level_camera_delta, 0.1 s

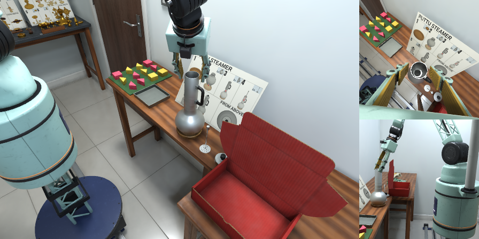R 51 427 721, 11 90 42, 97 0 -25, 76. Camera 744, 1 68 73, 100 -1 0

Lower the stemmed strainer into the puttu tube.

R499483496500500500500
